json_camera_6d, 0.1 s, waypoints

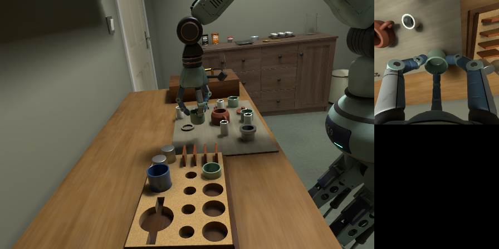R 31 -42 838, 10 90 42, -71 36 -60, 42, tips 0 -30 146, 25 14 146, -25 15 146. Base. Camera 437, -11 -90 -41
{"arm": {"position": [0.031, -0.042, 0.838], "rotation": [0.694, 0.238, -0.679, -0.713, 0.358, -0.603], "gripper": 0.042, "thumb": [0.000, -0.030, 0.146], "index": [0.025, 0.014, 0.146], "middle": [-0.025, 0.015, 0.146]}, "base": [0.000, 0.000, 0.000]}

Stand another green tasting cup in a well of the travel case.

{"arm": {"position": [0.039, -0.024, 0.761], "rotation": [0.694, 0.239, -0.679, -0.713, 0.358, -0.603], "gripper": 0.028, "thumb": [0.000, -0.021, 0.144], "index": [0.014, 0.008, 0.142], "middle": [-0.014, 0.008, 0.142]}, "base": [-0.001, 0.000, 0.000]}
